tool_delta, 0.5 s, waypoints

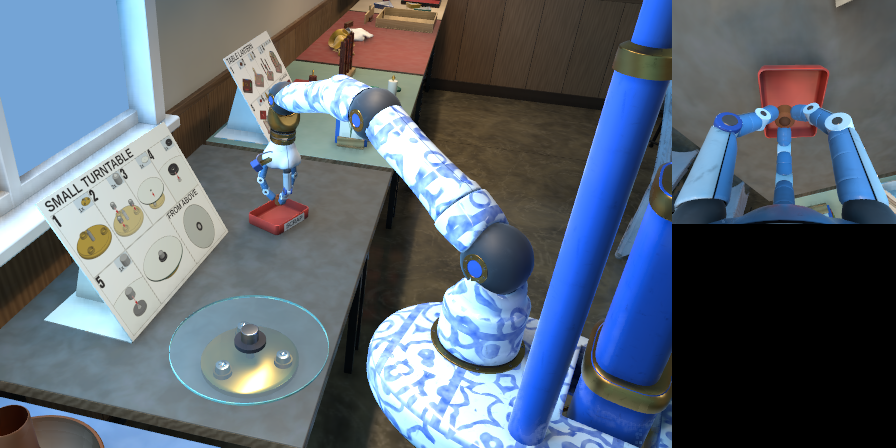R -97 685 1292, -3 100 4, -42 -5 91, 18, tips 0 -16 146, 15 9 147, -16 9 146. Base. Camera 770, 3 51 86, 100 -6 0

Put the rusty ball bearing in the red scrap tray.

R491527512499500500486t500509496i489493494m511494494 B500500500
